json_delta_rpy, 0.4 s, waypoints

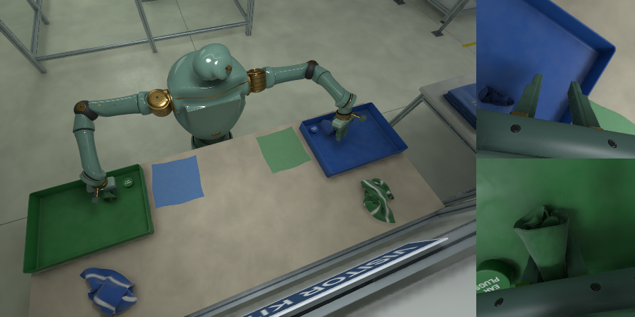R 330 -620 28, 0 -16 -99, 0 -99 16, 22. L 478 585 175, 40 13 -91, 33 -94 1, 36. Base. Camera 857 -163 1094, -42 19 -89, 34 94 4

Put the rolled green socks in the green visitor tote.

{"right": {"position": {"x": -0.5, "y": 4.4, "z": -8.0}, "rotation": {"roll": 0.0, "pitch": -0.1, "yaw": -0.1}, "grip": 0.56}, "left": {"position": {"x": -0.5, "y": 0.4, "z": 0.6}, "rotation": {"roll": 0.0, "pitch": 0.2, "yaw": -0.1}}, "base": {"forward": 0.1, "left": 0.0, "turn_left": 0.0}}
